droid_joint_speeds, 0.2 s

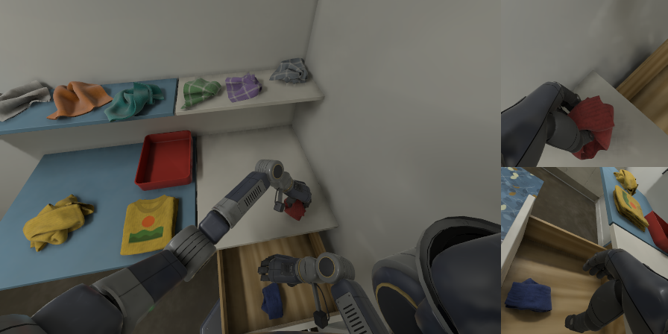R joints -6 -43 6 116 43 -64 -85, 184 -120 773, 0 0 -100, 34 94 0, 79, tips 15 0 124, 21 93 125, 4 94 125, -12 94 122, -28 95 107. L joints -35 44 -20 46 46 -66 -60, 399 -245 827, 0 -2 -100, 20 98 -2, 13, tips 16 -33 124, 21 -60 125, 4 -61 125, -13 -56 122, -28 -57 110. Torso joints 636. Base. Head -10 52. Camera 111 -19 1490, 60 -10 -79, -17 -98 0

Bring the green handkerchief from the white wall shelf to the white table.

[0.00, 0.00, 0.00, 0.00, 0.00, 0.00, 0.00, 0.18, 0.000, 0.000, 0.000, 0.000, 0.000, 0.000, 0.000, 0.000, 0.000, 0.000, 0.000, 0.000, 0.000, 0.000, 0.000, 0.10, -0.16, -0.03, 0.39, -0.08, -0.18, 0.14, 0.86, 0.000, 0.000, 0.000, 0.000, 0.000, 0.000, 0.000, 0.000, 0.000, 0.000, 0.000, 0.000, 0.000, 0.000, 0.000, 0.000, 0.000, 0.000, 0.00, 0.00, 0.00]
